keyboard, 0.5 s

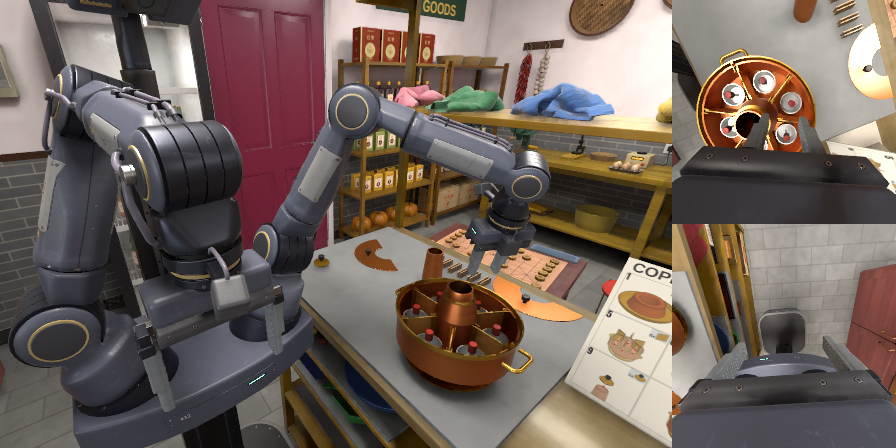R -124 286 270, 0 100 0, -79 0 -61, 110. L 312 364 603, -4 96 27, 99 0 14, 42. Base. Camera 1458, 0 40 92, 100 1 0

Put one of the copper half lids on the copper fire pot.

L> a43 f11 w107 k3 e9
